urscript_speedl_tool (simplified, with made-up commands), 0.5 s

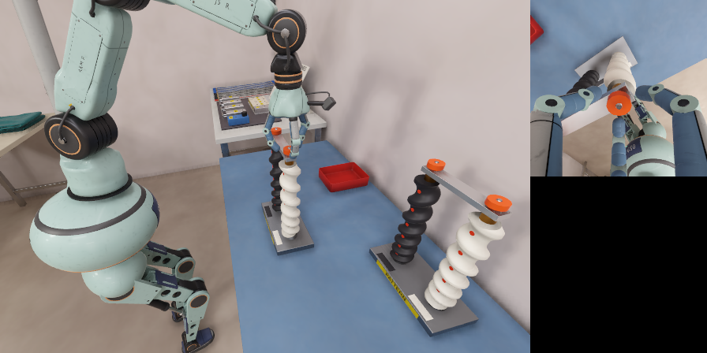R 41 281 543, 0 100 0, -76 0 -64, 49, tips 0 -32 147, 29 16 147, -27 16 146. Base. Camera 619, -4 56 83, 100 7 0

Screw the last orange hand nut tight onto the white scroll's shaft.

speedl(in_tool([0.000, 0.000, -0.070, 0.00, 0.00, 0.00]), a=5)
rq_move(168)
set_thumb([0.000, 0.000, 0.000])
set_index([0.000, 0.000, 0.000])
set_middle([0.000, 0.000, 0.000])
set_base([0.000, 0.000, 0.000])
